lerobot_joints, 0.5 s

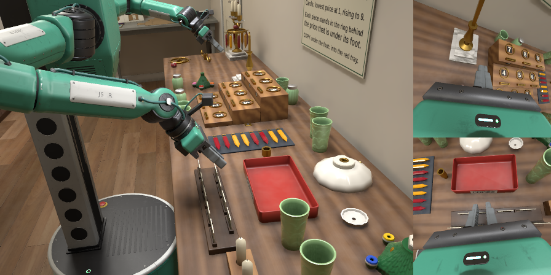R joints 79 109 -106 132 48 -35 38, 406 -500 872, 63 2 -78, 7 -100 4, 18. L joints 84 83 -95 125 -121 41 -123, 562 356 945, 66 -26 -70, -8 -96 27, 0. Torso joints 601. Base. Camera 304 -1229 1313, 9 89 -46, 99 -14 -6
{"right_j1.pos": 79.4, "right_j2.pos": 109.2, "right_j3.pos": -106.3, "right_j4.pos": 132.3, "right_j5.pos": 47.6, "right_j6.pos": -34.8, "right_j7.pos": 38.1, "right_grip.pos": 16, "left_j1.pos": 83.5, "left_j2.pos": 82.5, "left_j3.pos": -94.8, "left_j4.pos": 125.0, "left_j5.pos": -121.4, "left_j6.pos": 40.6, "left_j7.pos": -122.9, "left_grip.pos": 0, "t1.pos": 600.7, "forward.pos": 0.0, "left.pos": 0.0, "turn_left.pos": 0.0}

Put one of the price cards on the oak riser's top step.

{"right_j1.pos": 70.2, "right_j2.pos": 107.5, "right_j3.pos": -95.9, "right_j4.pos": 130.0, "right_j5.pos": 67.9, "right_j6.pos": -37.4, "right_j7.pos": 5.2, "right_grip.pos": 16, "left_j1.pos": 83.5, "left_j2.pos": 82.5, "left_j3.pos": -94.8, "left_j4.pos": 125.0, "left_j5.pos": -121.4, "left_j6.pos": 40.7, "left_j7.pos": -122.9, "left_grip.pos": 0, "t1.pos": 600.7, "forward.pos": 0.1, "left.pos": -0.1, "turn_left.pos": 0.0}
